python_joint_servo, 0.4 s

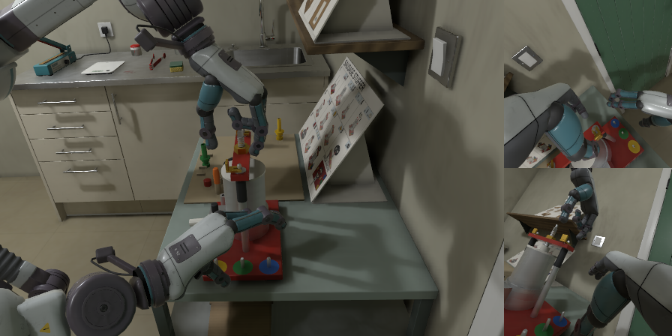R joints 85 67 -69 104 39 1 46, 822 -255 974, 54 51 -67, 63 28 72, 119, tips 21 -14 152, 30 130 154, 6 130 154. L joints 147 11 -111 84 91 -65 65, 802 -143 1125, -12 2 -99, -98 14 12, 36, tips 22 -19 153, 22 -97 155, 9 -54 92. Torso joints 408. Base. Camera 875 -734 1419, -6 86 -51, 100 4 -6
right.servo_j([1.491, 1.173, -1.198, 1.808, 0.675, 0.026, 0.810])
right.gripper.move(0.119)
right.move_thumb(0.021, -0.014, 0.152)
right.move_index(0.030, 0.130, 0.154)
right.move_middle(0.006, 0.130, 0.154)
left.servo_j([2.571, 0.200, -1.930, 1.468, 1.593, -1.136, 1.139])
left.gripper.move(0.036)
left.move_thumb(0.022, -0.019, 0.153)
left.move_index(0.022, -0.097, 0.155)
left.move_middle(0.009, -0.054, 0.092)
torso.move(0.408)
base.move(0.000, 0.000, 0.000)

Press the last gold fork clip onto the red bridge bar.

right.servo_j([1.492, 1.173, -1.198, 1.809, 0.675, 0.025, 0.810])
right.move_middle(0.006, 0.130, 0.155)
left.servo_j([2.536, 0.168, -1.967, 1.471, 1.550, -1.170, 1.325])
left.move_middle(0.009, -0.054, 0.093)
